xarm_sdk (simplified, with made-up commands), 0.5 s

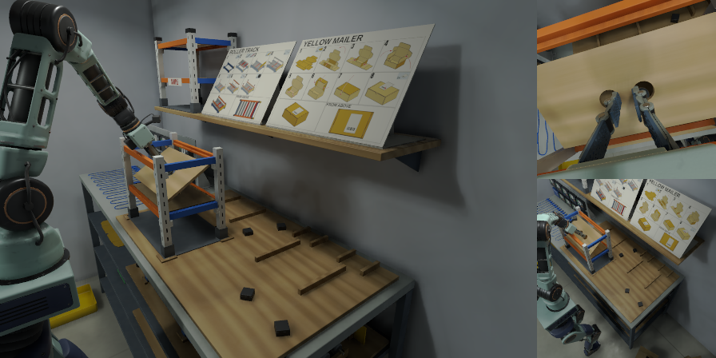R 461 329 253, 53 0 -85, 0 -100 0, 23. Base. Camera 70 -777 568, 59 75 -30, 79 -62 1
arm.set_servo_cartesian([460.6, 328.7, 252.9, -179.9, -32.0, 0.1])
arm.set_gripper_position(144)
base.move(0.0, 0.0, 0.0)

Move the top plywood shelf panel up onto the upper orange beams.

arm.set_servo_cartesian([468.5, 327.9, 330.9, -180.1, -34.5, 0.0])
arm.set_gripper_position(71)
base.move(0.0, -0.1, 0.0)
